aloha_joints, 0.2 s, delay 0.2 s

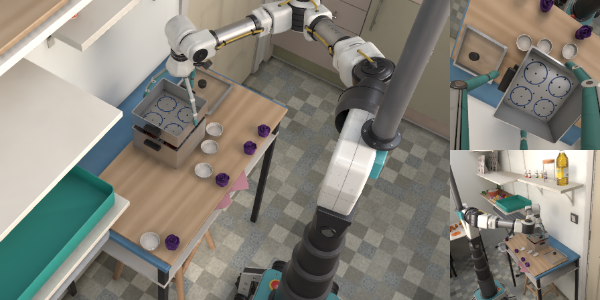R joints 72 50 -80 106 76 -90 -26, 573 -251 170, 2 -2 -100, 15 99 -2, 175, tips 0 -72 199, 93 49 196, -92 49 196. Torso joints 439. Base. Camera 53 949 1640, 17 -58 -79, -92 -38 8
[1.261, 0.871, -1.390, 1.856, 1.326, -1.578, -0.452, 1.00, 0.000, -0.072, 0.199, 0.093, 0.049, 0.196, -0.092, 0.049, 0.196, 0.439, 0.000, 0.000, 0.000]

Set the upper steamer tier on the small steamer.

[1.243, 0.868, -1.401, 1.861, 1.294, -1.560, -0.440, 0.92, 0.000, -0.071, 0.200, 0.076, 0.047, 0.201, -0.075, 0.047, 0.202, 0.439, 0.000, 0.000, 0.000]
